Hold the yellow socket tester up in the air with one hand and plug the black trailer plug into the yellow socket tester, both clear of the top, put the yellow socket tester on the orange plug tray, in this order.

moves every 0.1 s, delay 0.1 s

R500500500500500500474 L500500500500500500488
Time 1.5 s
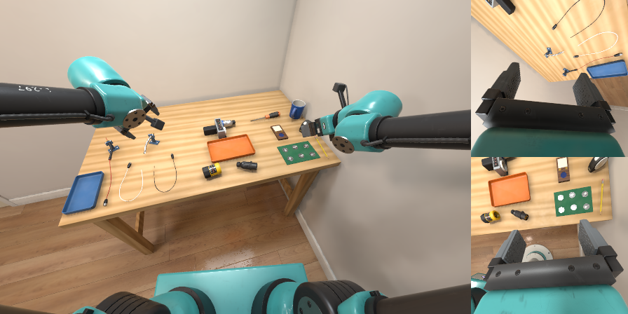C549 R569597367480575563595501530094 L427588363493588547438534429094

R496504502497504502500 L502504500499495496500
R490511505492509506500 L505510501498486489500
R484517508488514508500 L508517502497478483500
R480520509486519509500 L510520502495473480500
R477524511484522510500 L511522501494469479500
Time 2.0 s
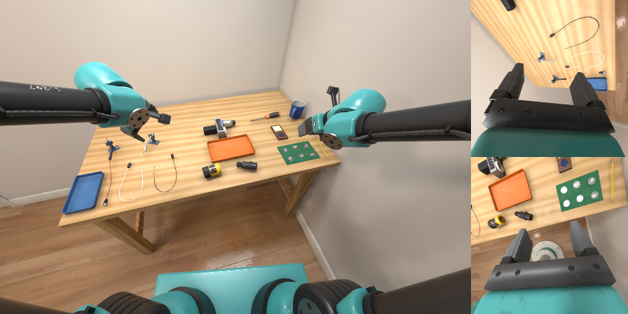C549 R564602369483581555598512513068 L429593363499590543465540416082

R477524510484523509500 L511522501493468479500
R477523509485524507500 L511522502493468479500
R476524509485525505500 L511523502492467480500
R476523509486525503500 L510522501491467481500
R476524509487526502500 L511522502491467481500
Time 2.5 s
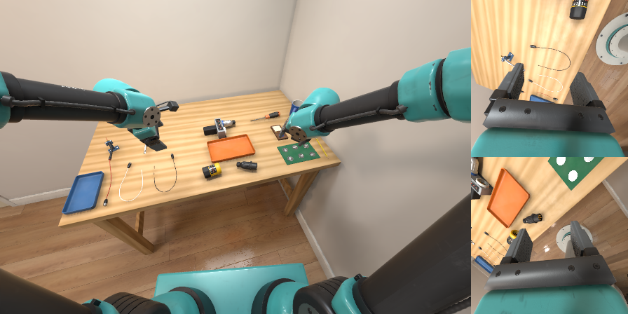C549 R552615374492593536590522463068 L435606364511593534535528411082

R476523508489527501500 L511521501490466482500
R476524509490528500500 L511521501489465482500
R477523508491528498500 L511520501489466483500
R476524508491529497500 L511522502488465483500
R476522507493528496500 L511521501487465484500
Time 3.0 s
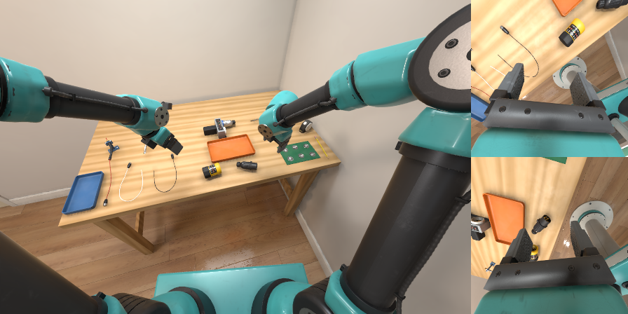C549 R539628379507598517559510420068 L441617365523593527587492451082

R476522507494528495500 L511521502486465485500
R475523506495529494500 L511521502486464485500
R475523506497529492500 L511521502486464485500
R477522506498528492500 L511521501485464485500
R479520505499525492500 L511521501484464486500
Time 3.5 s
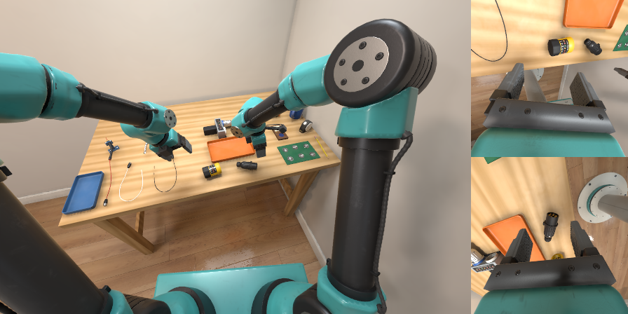C549 R525640382523597501508499400068 L448629366534591522590461521082

R483516504500521493500 L510520502484465487500
R486513503500517494500 L510520502483464487500
R492508501500510496500 L511520502483465487500
R496504500 L511521502482464487500
L510520502482464488500
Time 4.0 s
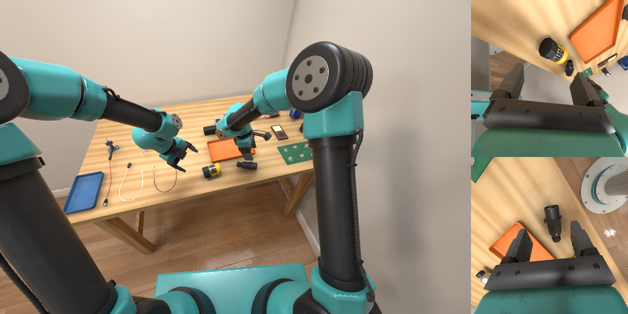C549 R518647384532594492477500403068 L453640367543588520542461582082

L510521502481464489500
L510520502482466489500
L509518502483468490500
R500500500 L507514501486474492500
L505512501489480494500
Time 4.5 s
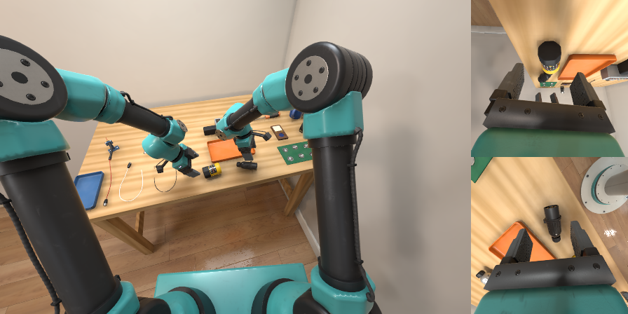C549 R518647384532595492478500402068 L459651368548585520477490597082

L503507501493487496500
L501503500497494498500
hold
hold
L501501501
L505509504
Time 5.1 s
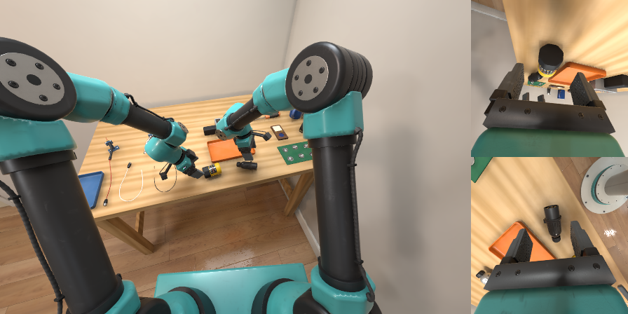C549 R518647384532595492478500402068 L460654368549585521461500592082

L509517506
L511520507
L511520506500500500488
L512521506
L511520505
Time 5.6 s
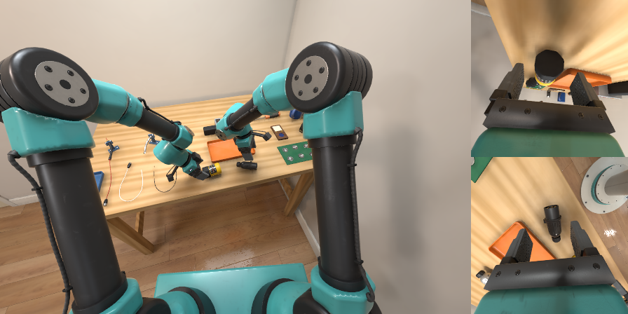C549 R518647384532595492478500402068 L464662371549585520461500592079

L509516503
L506511502
L503505502
L501502501
hold
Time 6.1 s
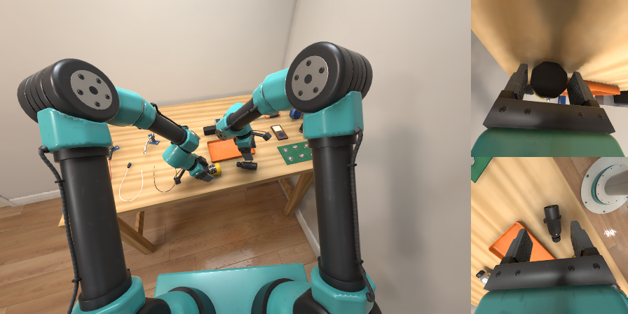C549 R518647384532595492478500402068 L468669373549585521461500592070

L500500500500500500460
L500500500500500500460
L500500500500500500460
L500500500500500500460
L500500500500500500460
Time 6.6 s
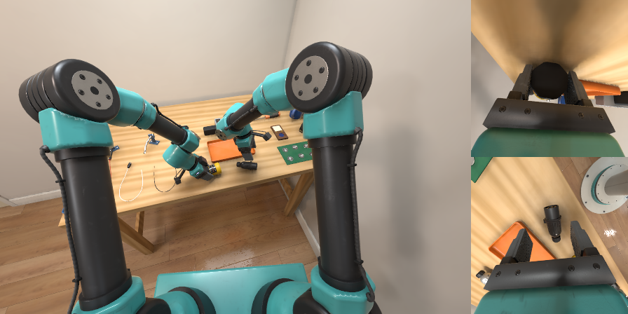C549 R518647384532595492478500402068 L469670373549585521461500592053

L500500500500500500490
L500500500500500500490
L500500500500500500490
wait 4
L500491500
L500480501
L499469502502501500500
L497461504505504499500
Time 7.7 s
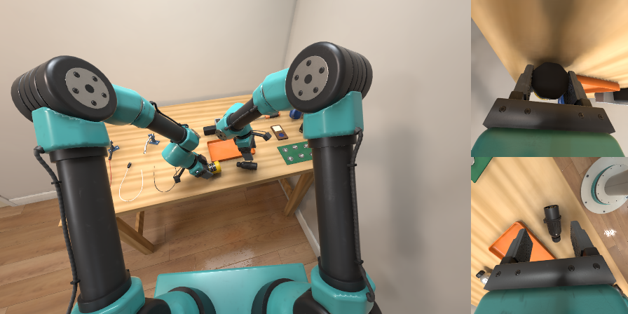C549 R518647384532595492478500402068 L468665373549585521461500592052

L492459509511509499500
L488462514518513499500
L487467518522515499500
L486473519524516500500
L485476520525515502500
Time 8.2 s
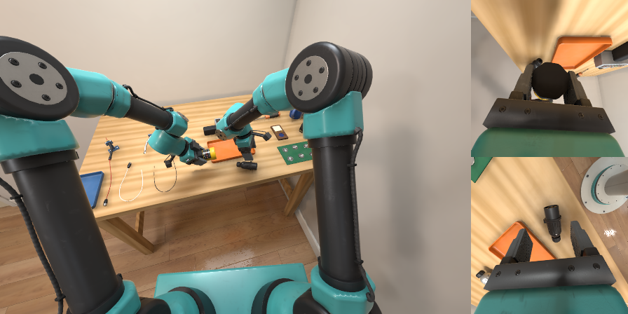C549 R518647384532595492478500402068 L464645379554578532478476595052

R498500501501500500500 L485477520526514503500
R489498503 L485477521527513505500
R478497504502500501500 L484478521527512506500
R474504504 L484478520526510507500
R475513504500500500500 L482478521526509509500
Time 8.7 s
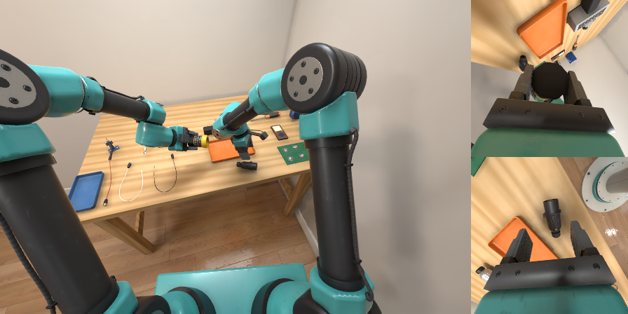C549 R513646385531595494478501402068 L456633390559562551505433575052

R482516503499500499500 L483479520525507511500
R487515501498500499500 L483481520524505511500
R494509500 L485484517521504510500
R498503500 L487487514517503509500
L491490509512502507500
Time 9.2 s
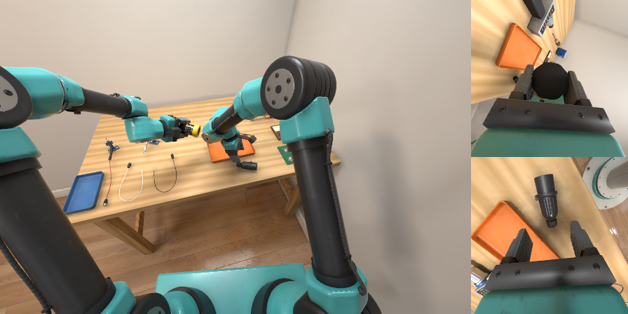C549 R504653386532594492478500403068 L446622401556546569528411537052

L493494506508501505500
L496496503
hold
hold
hold
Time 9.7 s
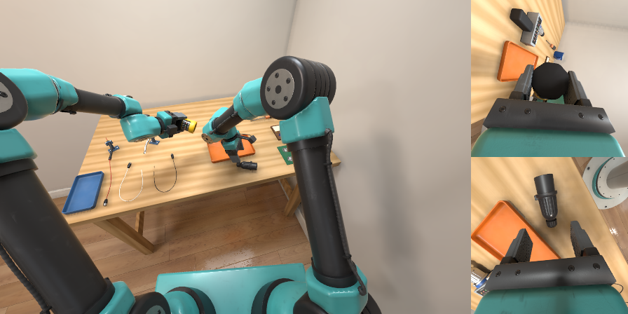C549 R504653386532594493478500403068 L443619404554541574535410525052

R504510499
R507519498
R508523497
R508523497501500500488
R509524497
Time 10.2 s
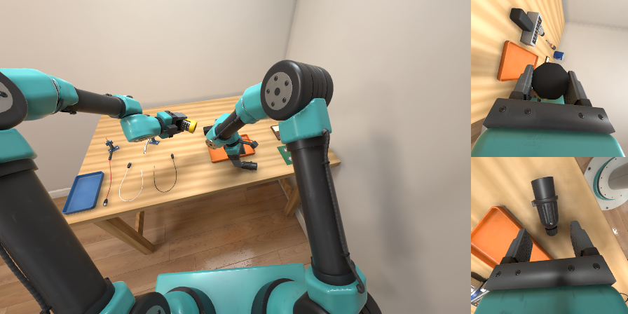C549 R507661385532594493478500402068 L443619404554541574535410525052

R508522498
R505518498
R504512499
R502506499
hold
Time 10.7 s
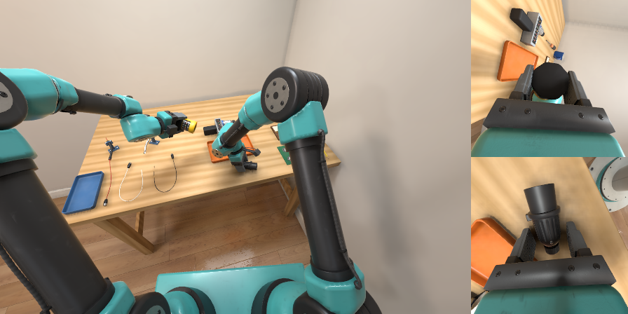C549 R510671384532594493478500402056 L443619404554541574535410525052

R500500500
R500500500499500500460
R500500500499500500460
R500500500500500500460
R500500500500500500460
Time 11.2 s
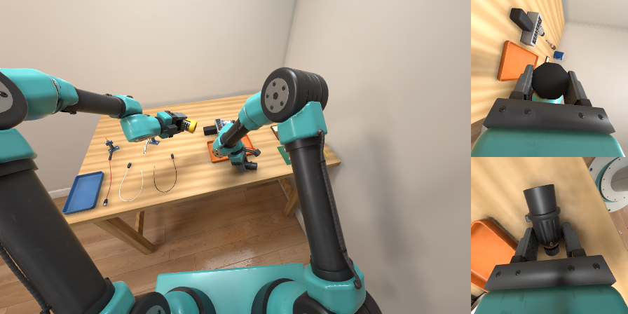C549 R510671384532594492478500402041 L443619404554541574535410525052

R500500500500500500464
hold
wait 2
R500491501
R500480501 L501500500
R500468501501502501500 L508502499501501499500
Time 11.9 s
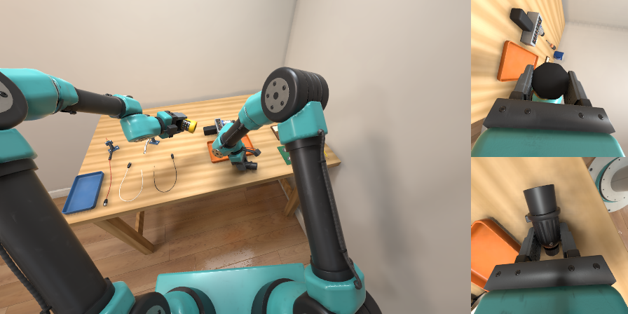C549 R510669384532594493478500402035 L443619404554541574535410525052

R500461501502507502500 L516505498
R500462500503517504500 L525508496
R501468499505526506500 L532511494501500499500
R502476500505531508500 L536513493
R501483500504533508500 L537512493
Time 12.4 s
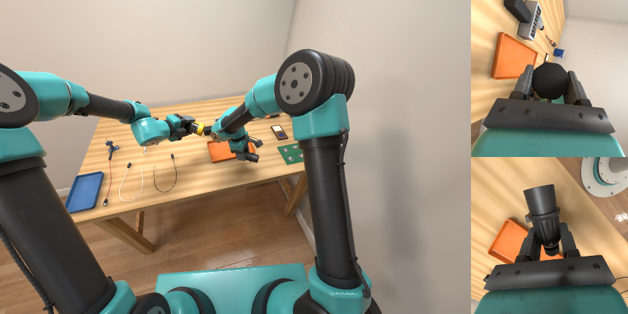C549 R510651384524597491455503411035 L454622402554540574535409524052

R501488501503533507500 L532511494499500500500
R501489501503533507500 L526509494
R502490501501534507500 L518507495500500501500
R501491500500533507500 L512505497500500501500
R501492501499533507500 L506502498
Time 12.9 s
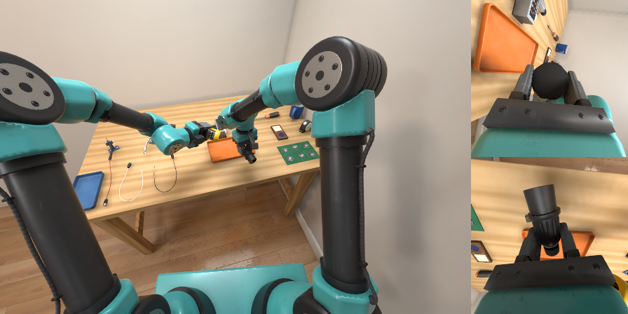C549 R511644384503599488411497455035 L470628399554541574535410524052

R501493501498534507500 L502501499
R501494502497534507500 L500500500
R501494502496534507500
R501496502494534507500
R501498502493534506500
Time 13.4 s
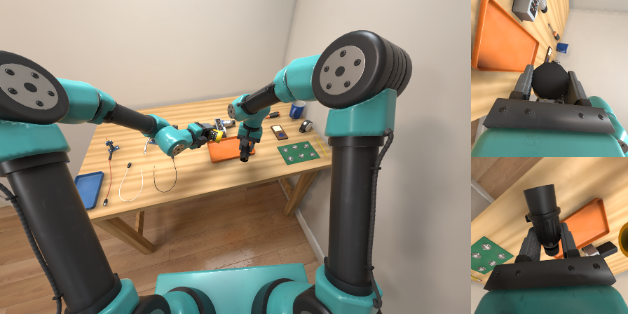C549 R512640385482598489403484519035 L471629399554541574535410524052

R501499502492534506500
R502500502491533506500
R502502502490534507500
R501503502489534507500
R502504503488534506500
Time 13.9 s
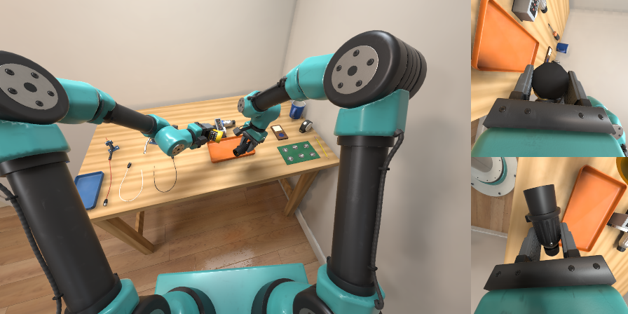C549 R512640386464593492437482576035 L471629399554541574535410524052

R501505503487534506500
R500506503486533506500
R498505504487530506500
R489502505489525505500
R482498506492518503500
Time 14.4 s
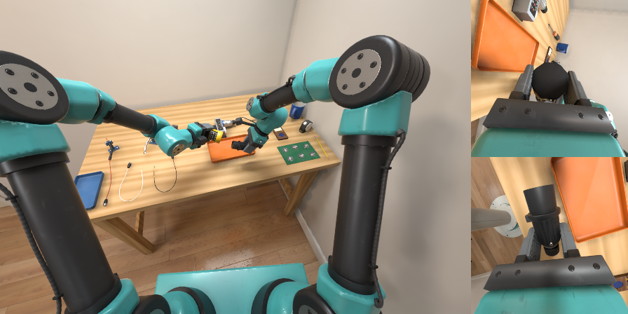C549 R512643388450587497496501600035 L471629399554541574535410524052

R482496505495510502500
R487496503498504501500
R492498501
R497499500
R499499500
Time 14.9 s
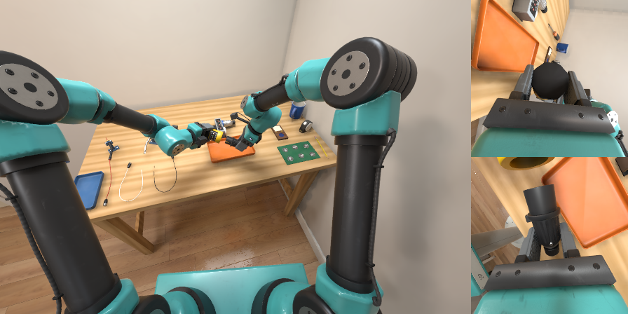C549 R504642390447585499514510599035 L471629399554541574535410524052

hold
hold
hold
R497498500
R494497500
R492496500
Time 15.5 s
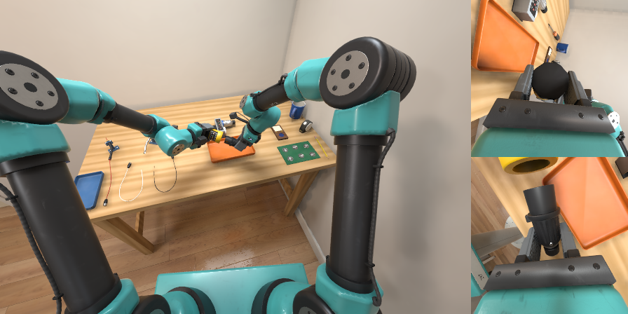C549 R503641390447585499513510599035 L471629399554541574535410524052

R493496500
R493497500
R494497501
R494498501
R494498501
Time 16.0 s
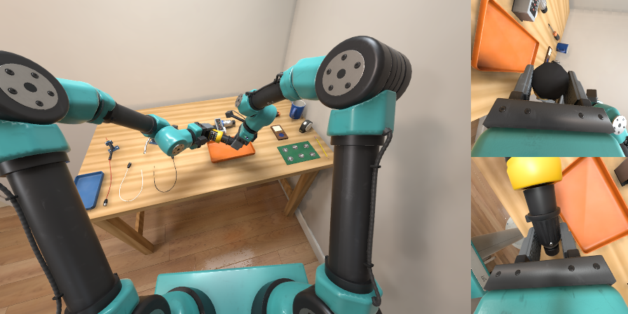C549 R499639390447585499513510599035 L471629399554541574535410524052

R492497501
R490496502
R489496502
R489496502
R488495502500500501500
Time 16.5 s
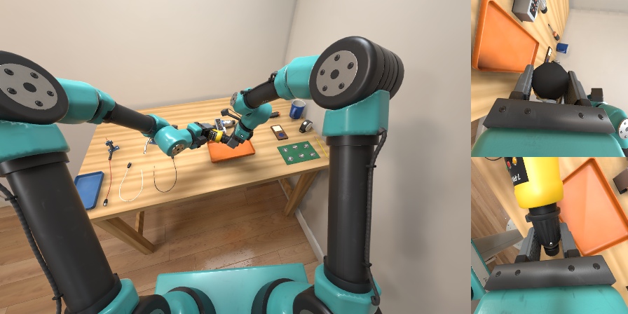C549 R495638391447585499513510599035 L471628399554541574535410524052

R486495503
R484495503
R483494503501499501500
R481493503
R479493503
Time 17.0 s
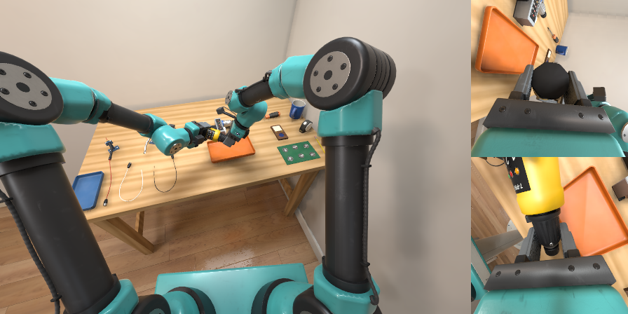C549 R491636392448586498513510599035 L468627399552541575535410524052

R478493503
R480492503
R481493503
R482494503501499503500
R485495502
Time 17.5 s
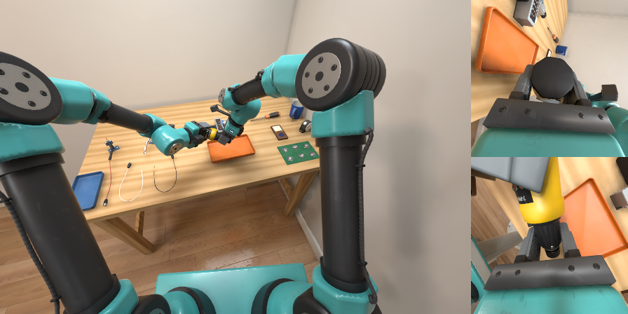C549 R485634393448586498513510599037 L468627399552541575536410524052

hold
hold
R495498500
R500500500
R504502499
R507502499
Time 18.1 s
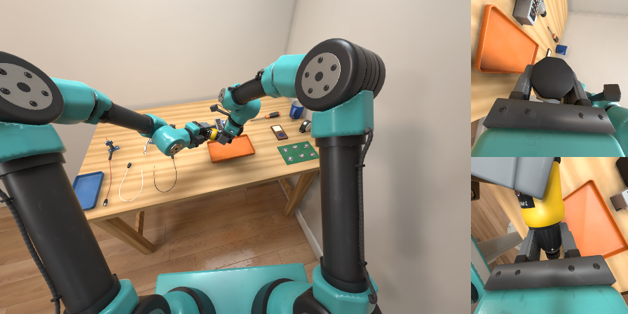C549 R485635393448585498512510599036 L469628399553540575535410524052

R507502499
R506502499
R504501499
hold
R503500499
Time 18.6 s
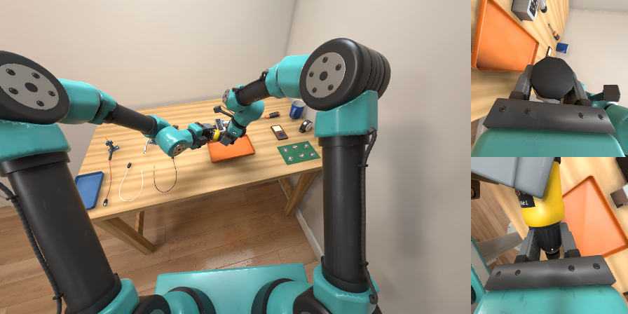C549 R488636392446584498513510599036 L472629399554541574535410524052

hold
R502500499500499500536
R500500500
R498499500
R497499500
hold
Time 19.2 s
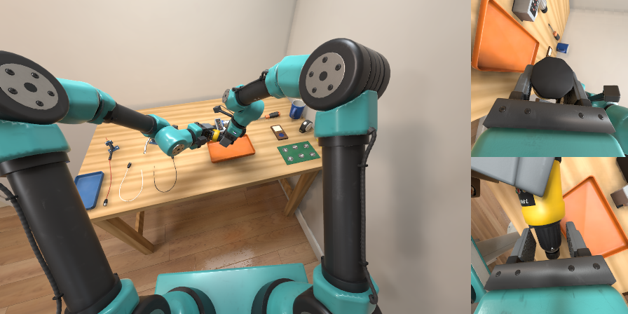C549 R487635392446584498512510599059 L471629399554541574536410524052

hold
hold
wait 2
R507489500
R515478501
R524471501
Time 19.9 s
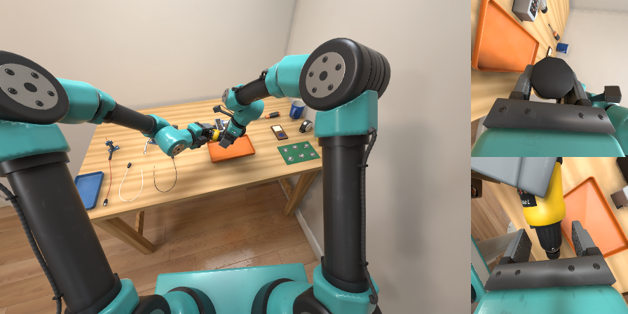C549 R488634392446584498512510599072 L471629399554541574535410524052

R530473499 L501500500499500499500
R538478498 L504500501496501495500
R541486497 L507501503493501490500
R543491496 L510503505489502486500
R542493496 L511505505485502485500
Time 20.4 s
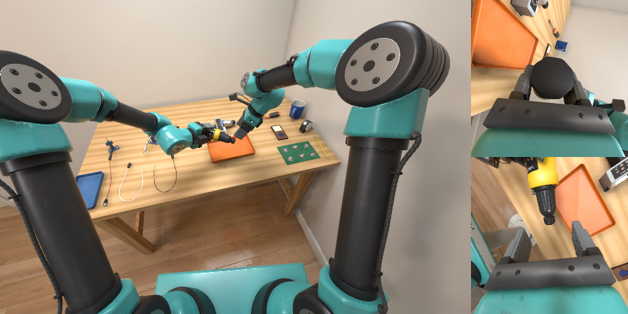C549 R506621392446584498512510599072 L473629399558541571529409529052

R537494497 L511506505482502486500
R533495497 L510507505480501487500
R527497498 L510510506479501489500
R520497498 L509511506478500492500
R511498499 L508513506477498494500
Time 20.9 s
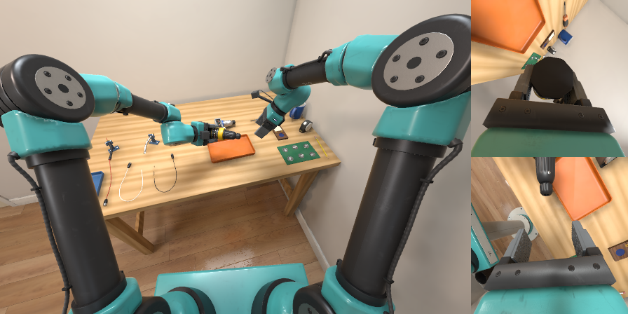C549 R525618390446584498512510599072 L479633402571545554508418557052

L508513506477497496500
L507515506476496498500
L507516507476494500500
L506518508476492502500
L505518508476491504500
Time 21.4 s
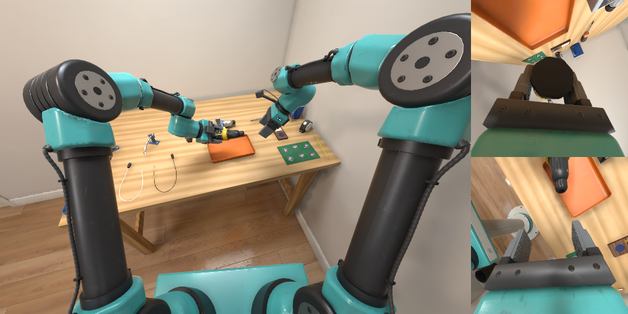C549 R528618390446584498512510599072 L483641406572560535499451587052

L505519508477489506500
L505520508480488507500
L504523509481487508500
L504525509483487508500
L503528507489490506500
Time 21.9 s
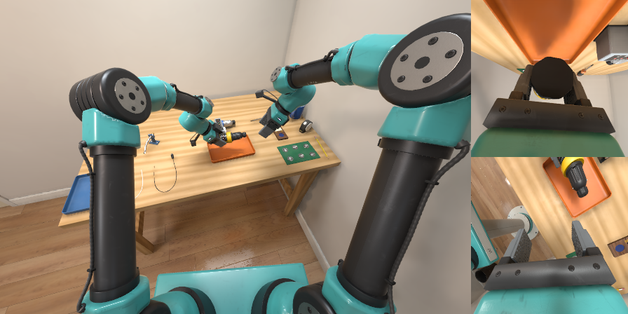C549 R528618390446584498512510599072 L485652410559579519483489598052

L502529503494493504500
L501525500
L500519500
L499512500500500500500
L500509500
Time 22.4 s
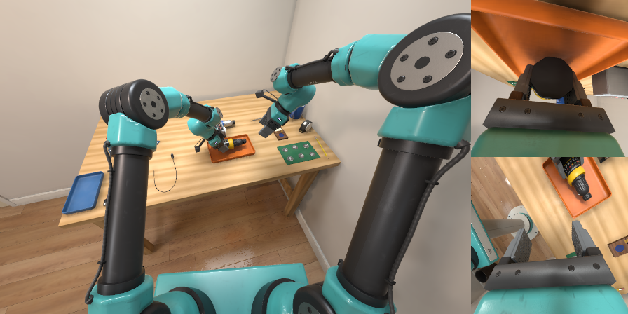C549 R528618390446584498512510599072 L486666413551584516473499596052

hold
hold
hold
L500500500500500500530
hold
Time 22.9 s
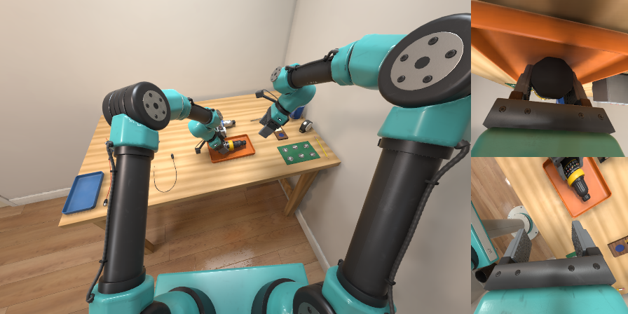C549 R528618390446584498512510599072 L486668413551585516473499596052

hold
hold
hold
hold
L499499499
L497490499
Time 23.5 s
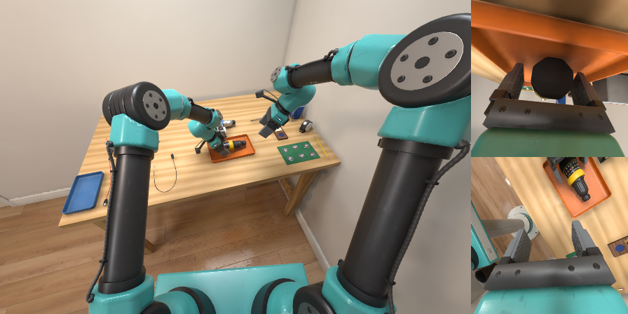C549 R528618390446584498512510599072 L486668413551585516473499596082

L494479498
L491468497
L488461497
L485457496
L484457495
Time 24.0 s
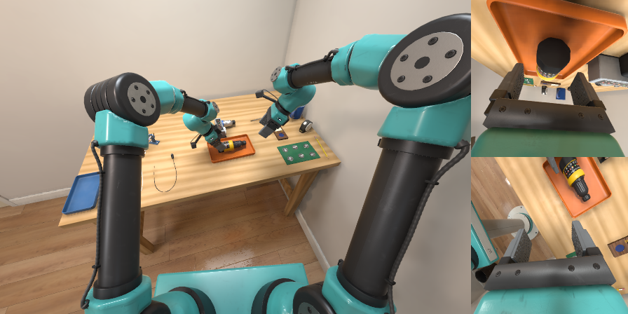C549 R528618390446584498512510599072 L482655411551585516473498596082

L485460495
L487466496
L489473497
L492480498
L495488499
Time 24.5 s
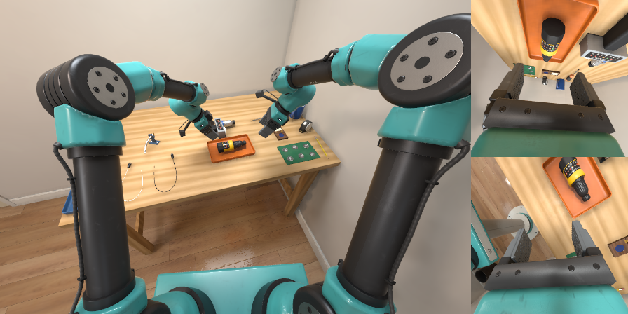C549 R528618390446584498512510599072 L474635409551585516473499596082

hold
hold
hold
hold
hold
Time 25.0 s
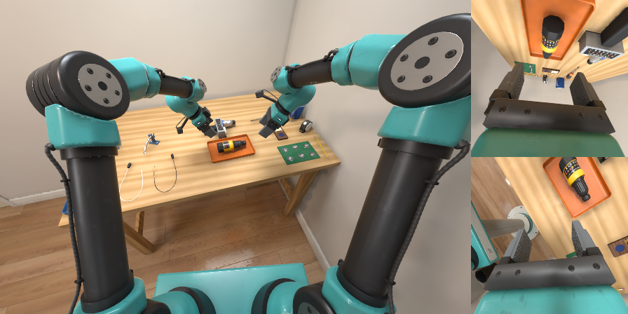C549 R528618390446584498512510599072 L473632409551585516473499596082

hold
hold
hold
hold
hold
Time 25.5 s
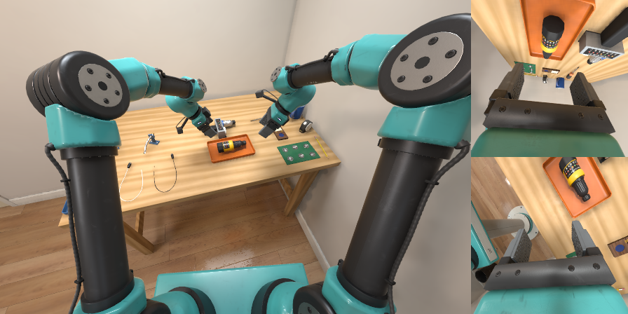C549 R528618390446584498512510599072 L473632409551585516473499596082

done
